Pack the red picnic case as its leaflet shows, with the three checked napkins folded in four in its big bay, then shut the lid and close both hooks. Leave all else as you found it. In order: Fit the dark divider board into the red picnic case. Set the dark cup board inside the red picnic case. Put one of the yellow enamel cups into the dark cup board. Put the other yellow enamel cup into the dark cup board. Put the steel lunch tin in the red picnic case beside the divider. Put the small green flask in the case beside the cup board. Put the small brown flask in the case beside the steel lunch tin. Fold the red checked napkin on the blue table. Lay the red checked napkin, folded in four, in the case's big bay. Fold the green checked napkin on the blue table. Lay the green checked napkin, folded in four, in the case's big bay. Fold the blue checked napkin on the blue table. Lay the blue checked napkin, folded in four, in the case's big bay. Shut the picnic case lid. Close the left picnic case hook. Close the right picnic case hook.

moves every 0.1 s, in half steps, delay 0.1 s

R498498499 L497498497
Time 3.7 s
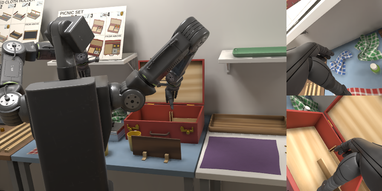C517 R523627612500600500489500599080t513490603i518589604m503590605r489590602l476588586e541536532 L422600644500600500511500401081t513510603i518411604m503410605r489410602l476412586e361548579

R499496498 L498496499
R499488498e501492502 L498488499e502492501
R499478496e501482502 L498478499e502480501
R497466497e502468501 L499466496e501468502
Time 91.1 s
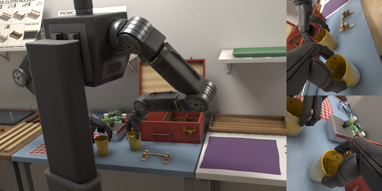C517 R478650585500600500447500585055t513508604i520576606m505576605r492534548l482534544e544588516 L441651578500600500402500482056t513493604i520424605m505425605r492465548l482466543e358577609

R504436499500502500500
R504414499r499501499l500501499e525474507
R506398498500504500500e530468512 Lr499499499l500499499
R508388500
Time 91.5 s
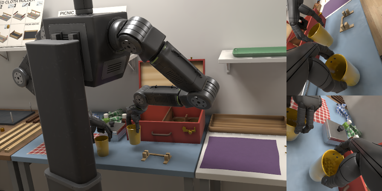C517 R479639585500600500448500585055t513508604i520576606m505576605r491535547l482535543e548585517 L441651578500600500402500482056t513493604i520424605m505425605r492465547l482466543e358577609

R514388504500504500500
R530398517500504500500
R550414529500504500500
R572442542500504500500
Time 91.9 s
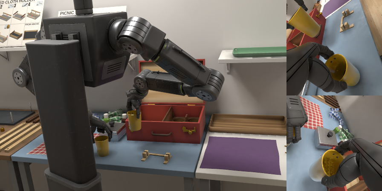C517 R484622588500600500450500586055t513508604i520576606m505576605r491535547l482535543e553578520 L441651578500600500402500482056t513493604i520424605m505425605r491464547l482465543e358577609

R585466551500504500500
R593484557500504500500
R596492560500504500500
R598496561500506500500
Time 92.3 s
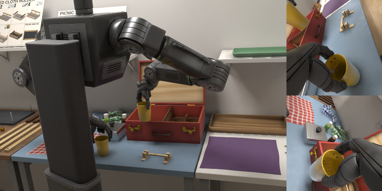C517 R496619595500600499451500587055t513508604i520576606m505576605r491535547l482535543e558571520 L441651578500600500402500482056t513493604i520424605m505425605r491464547l482465542e358577609

R598496561
R598496561502506499500e518462512
R598498560
R598498560502504499500
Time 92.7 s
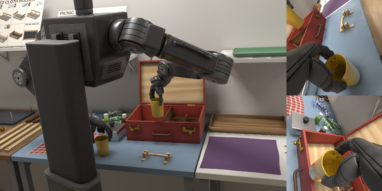C517 R511619605500600499453500588055t513508604i520576606m505576605r491535547l482535543e561565522 L441651578500600500402500482056t513493604i520424605m505425605r491464547l482465543e358577609

R598498561502504499500
R598496561502504499500
R597498562502506499500
R597498562
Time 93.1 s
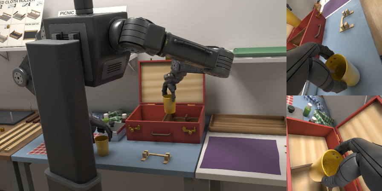C517 R526619615500600500455500589055t513508604i520576606m505576605r491535547l482535543e562562525 L441651578500600500402500482056t513493604i520424605m505425605r491464547l482465543e358577609

R596498560500504500500
R598496560500504500500
R596500560500504500500
R592512559501504498500
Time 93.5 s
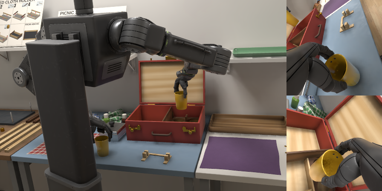C517 R542619624499600499457500590055t513508604i520576606m505576605r491535547l482535543e560561532 L441651578500600500402500482056t513493604i520424605m505425605r491464547l482465543e358577609

R586528555501504498500
R563548540
R540562524
R520560511
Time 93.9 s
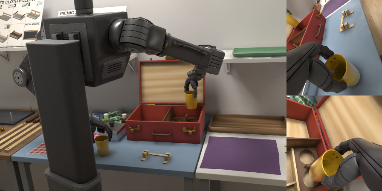C517 R553625632499600500458500591055t513508604i520576606m505576605r491535547l482535543e556564540 L441651578500600500402500482056t513493604i520424605m505425605r491464547l482465543e358577609

R507548504
R504528499
R499514498
hold
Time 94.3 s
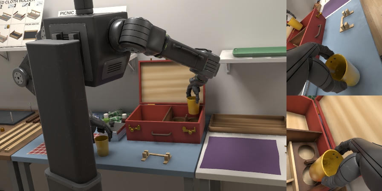C517 R554631633500600500459500591055t513508604i520576606m505576605r491535547l482535543e553567542 L441651578500600500402500482056t513493604i520424605m505425605r491464547l482465542e358577609

hold
hold
R499504498
R499508498500502500500e498498507
R498520499
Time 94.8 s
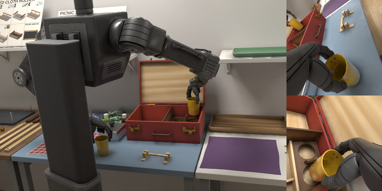C517 R554632633500600500459500591055t513508604i520576606m505576605r491535547l482535543e552567543 L441651578500600500402500482056t513493604i520424605m505425605r491464547l482465543e358577609

R498530499
R497544497500502500500
R497550497
R497554497
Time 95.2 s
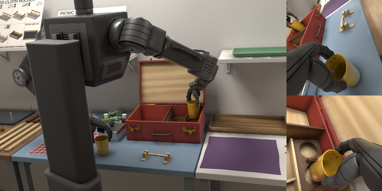C517 R554638633500600500460500591055t513508604i520576606m505576605r491535547l482535543e550569544 L441651578500600500402500482056t513493604i520424605m505425605r491464547l482465543e358577609

R497552497500502500500
R499544496
R499536496
R499526498t502516498i499492500r500501500
